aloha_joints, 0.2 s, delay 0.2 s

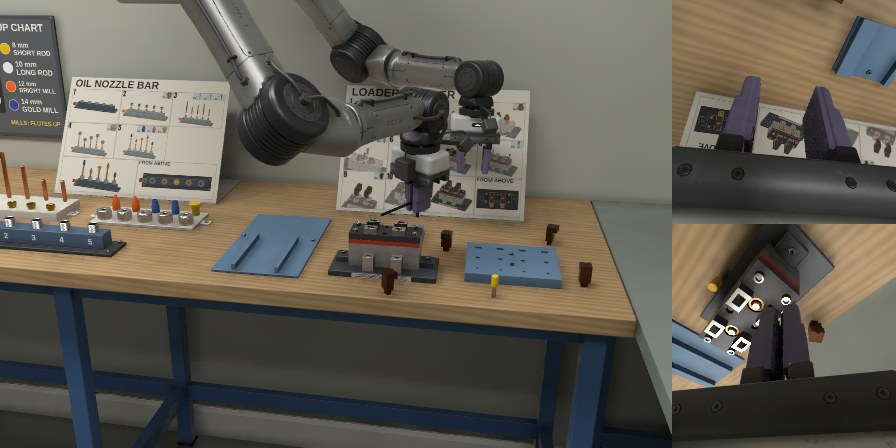R joints 33 22 -68 93 41 -84 10, 418 -59 139, 0 7 -100, 79 -62 -4, 5. L joints 31 20 -46 81 40 -88 -48, 511 133 157, -1 -10 -99, -100 -7 2, 38. Torso joints 604. Base. Camera 500 -1310 573, -17 92 -36, 98 18 0
[0.546, 0.341, -0.804, 1.418, 0.695, -1.544, -0.832, 0.40, 0.580, 0.384, -1.184, 1.628, 0.711, -1.465, 0.168, 0.05, 0.604, 0.000, 0.000, 0.000]

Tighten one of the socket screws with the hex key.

[0.606, 0.332, -0.894, 1.252, 0.669, -1.466, -1.072, 0.40, 0.600, 0.365, -1.234, 1.602, 0.685, -1.503, 0.121, 0.00, 0.604, 0.000, 0.000, 0.000]
